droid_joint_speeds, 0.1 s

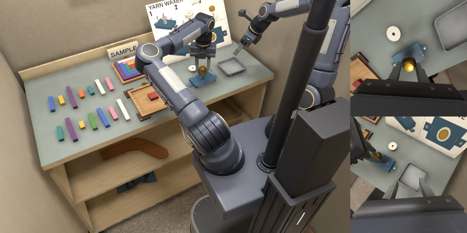R joints -12 17 -12 108 3 34 136, 497 -168 989, 36 31 -88, 64 -77 0, 56. L joints 8 67 66 80 -71 91 -147, 506 7 932, 0 1 -100, -52 -86 0, 39. Torso joints 492. Camera -449 482 1742, 65 -22 -73, -37 -93 -5

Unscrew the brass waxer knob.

[0.00, 0.00, 0.00, 0.00, 0.00, 0.00, 0.00, 0.49, 0.00, 0.00, 0.00, 0.00, 0.00, 0.00, 0.00, 0.82, 0.000]
